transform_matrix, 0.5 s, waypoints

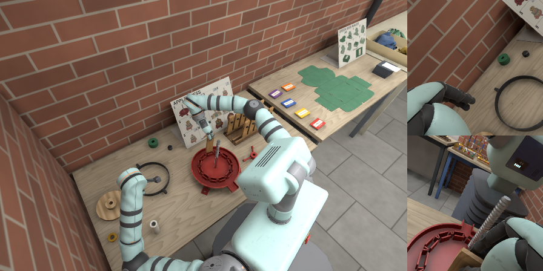R 501 -251 214, -14 -26 -96, -88 47 1, 7, tips 13 28 104, 18 47 106, 3 48 105. L 528 168 270, -3 -4 -100, -94 34 1, 81, tips 13 10 103, 18 -89 104, 3 -90 105. Base. Camera 63 346 1092, 41 -50 -76, -75 -66 3
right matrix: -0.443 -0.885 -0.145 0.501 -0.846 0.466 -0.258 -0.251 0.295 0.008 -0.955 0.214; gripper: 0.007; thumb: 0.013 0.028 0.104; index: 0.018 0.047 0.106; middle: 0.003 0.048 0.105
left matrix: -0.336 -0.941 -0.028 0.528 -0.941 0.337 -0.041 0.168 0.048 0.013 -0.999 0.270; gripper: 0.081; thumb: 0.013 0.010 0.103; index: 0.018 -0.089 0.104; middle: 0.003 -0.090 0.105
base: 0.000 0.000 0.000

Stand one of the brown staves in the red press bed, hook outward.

right matrix: -0.444 -0.884 -0.145 0.500 -0.846 0.467 -0.258 -0.252 0.296 0.008 -0.955 0.212; gripper: 0.000; thumb: 0.014 0.039 0.101; index: 0.017 0.039 0.103; middle: 0.003 0.045 0.104
left matrix: -0.336 -0.941 -0.028 0.528 -0.941 0.337 -0.040 0.168 0.047 0.013 -0.999 0.270
base: 0.000 0.000 -0.001
